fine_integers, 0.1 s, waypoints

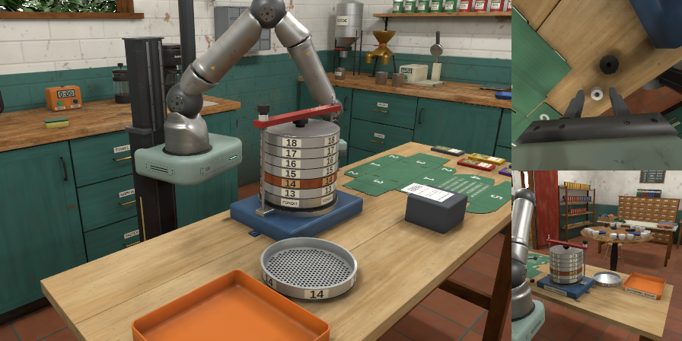R 441 233 19, 0 0 -100, -76 -65 1, 46. Base. Camera 961 -1010 512, -51 79 -34, 84 54 0
44103,23339,1940,28460,-13187,-35,4599,0,0,0

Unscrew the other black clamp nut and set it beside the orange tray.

44103,23339,8940,28459,-13182,-34,4599,3,6,4
